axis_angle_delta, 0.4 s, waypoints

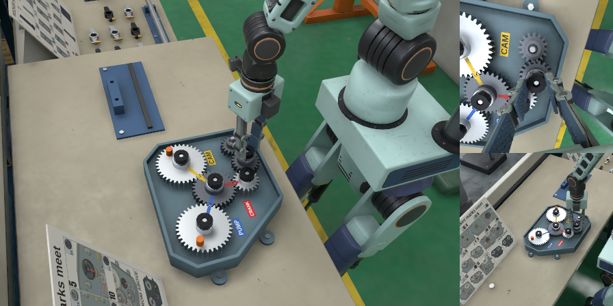R 299 -32 101, 0 0 -100, -91 -41 1, 31. Base. Camera 605 551 828, -27 -60 -75, -94 34 7

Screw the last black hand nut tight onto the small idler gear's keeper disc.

position: 0.0 0.0 0.0; rotation: 0.28 -0.86 0.43 0.2; gripper: 4.6
